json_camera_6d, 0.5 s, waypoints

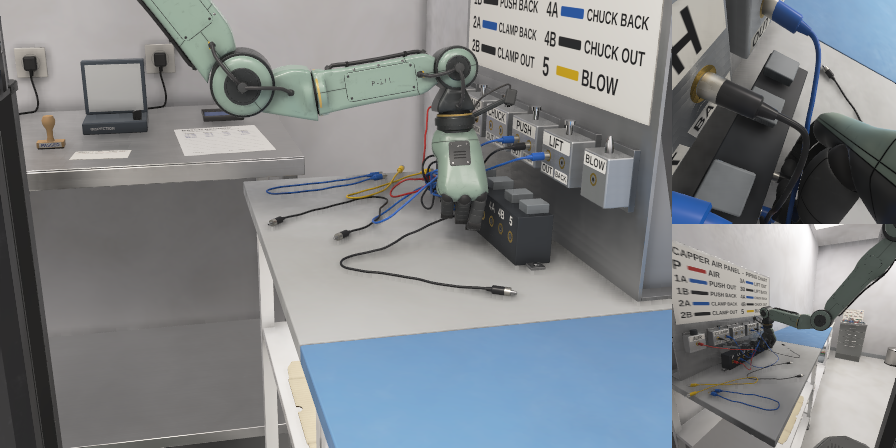R 227 -9 1417, 7 68 73, 1 73 -68, 0, tips 21 44 128, 25 67 131, 8 54 76, -14 52 67. Base. Camera 477, -1 -95 -32
{"arm": {"position": [0.227, -0.009, 1.417], "rotation": [0.998, -0.052, -0.046, 0.007, 0.734, -0.679], "gripper": 0.000, "thumb": [0.021, 0.044, 0.128], "index": [0.025, 0.067, 0.131], "middle": [0.008, 0.054, 0.076], "ring": [-0.014, 0.052, 0.067]}, "base": [0.000, 0.000, 0.000]}

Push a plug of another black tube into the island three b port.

{"arm": {"position": [0.240, -0.012, 1.418], "rotation": [0.998, -0.053, -0.045, 0.008, 0.734, -0.679], "gripper": 0.000, "thumb": [0.025, 0.066, 0.115], "index": [0.029, 0.045, 0.117], "middle": [0.008, 0.054, 0.076], "ring": [-0.014, 0.051, 0.067]}, "base": [0.000, 0.000, -0.001]}
